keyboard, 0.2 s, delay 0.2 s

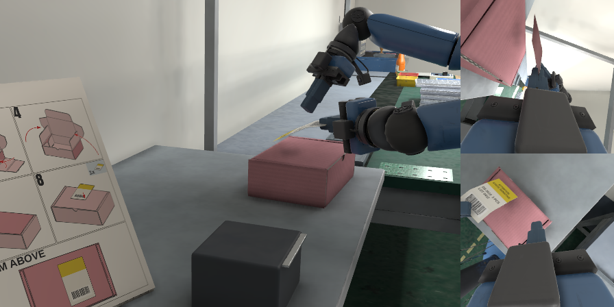R 180 207 1244, -52 80 -31, -51 0 86, 0. L 196 214 1076, -42 13 90, -16 -98 7, 0. Base. Camera 358, 0 25 97, 100 -2 0

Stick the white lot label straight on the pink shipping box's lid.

R> z2 L> d2 f1 w2 x1
